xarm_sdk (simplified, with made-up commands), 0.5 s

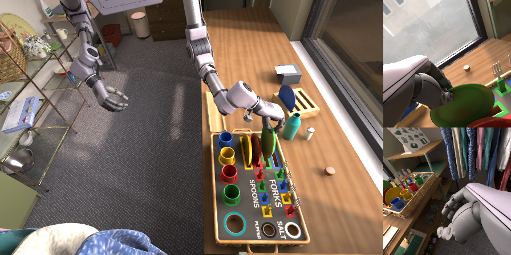R 177 -156 273, 9 72 -69, 96 -25 -14, 26, tips 15 26 125, 22 67 125, 5 67 125, -13 68 122, -33 68 109. L 529 382 213, 15 14 -98, -35 -92 -19, 0, tips 15 -41 124, 21 -55 126, 5 -55 125, -12 -43 56, -28 -40 51. Base. Camera 913 -26 851, -63 14 -77, 32 94 -9
right.set_servo_cartesian([176.7, -155.7, 273.1, -168.8, -45.4, 67.3])
right.set_gripper_position(231)
right.move_thumb(15.2, 26.0, 124.5)
right.move_index(22.3, 67.4, 125.3)
right.move_middle(5.0, 66.9, 125.4)
right.move_ring(-12.6, 67.8, 121.8)
right.move_little(-32.5, 68.3, 109.5)
left.set_servo_cartesian([529.0, 382.4, 212.6, -169.0, -5.3, -21.7])
left.set_gripper_position(0)
left.move_thumb(14.7, -40.7, 124.0)
left.move_index(21.1, -54.6, 125.8)
left.move_middle(5.0, -54.7, 124.7)
left.move_ring(-11.8, -42.7, 55.5)
left.move_little(-27.7, -40.1, 51.0)
base.move(0.0, 0.0, 0.0)

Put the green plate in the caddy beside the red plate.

right.set_gripper_position(229)
right.move_thumb(15.3, 25.6, 124.5)
right.move_index(22.3, 67.2, 125.6)
right.move_middle(5.0, 67.2, 125.4)
right.move_ring(-13.0, 67.7, 121.8)
right.move_little(-32.4, 68.4, 109.4)
left.set_servo_cartesian([528.5, 381.7, 200.1, -168.7, -5.6, -21.8])
left.move_thumb(17.7, -61.1, 115.8)
left.move_index(20.1, -41.0, 120.4)
left.move_middle(5.0, -44.5, 119.2)
left.move_ring(-11.7, -42.8, 55.4)
left.move_little(-27.5, -40.2, 50.9)
base.move(-0.1, -0.2, 0.0)
